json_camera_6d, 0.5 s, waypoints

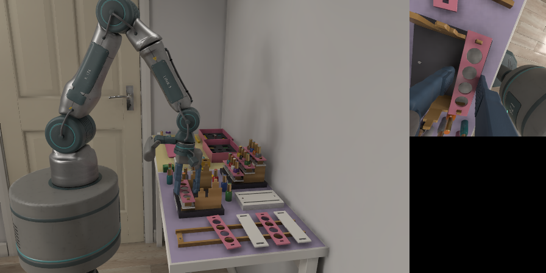R -87 183 1049, -14 96 25, -97 -8 -24, 47. Base. Camera 1305, 3 -96 -28
{"arm": {"position": [-0.087, 0.183, 1.049], "rotation": [0.207, 0.275, -0.939, -0.968, -0.083, -0.237], "gripper": 0.047}, "base": [0.000, 0.000, 0.000]}

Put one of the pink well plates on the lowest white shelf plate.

{"arm": {"position": [-0.089, 0.165, 1.044], "rotation": [0.207, 0.274, -0.939, -0.968, -0.082, -0.237], "gripper": 0.047}, "base": [0.000, 0.000, 0.000]}
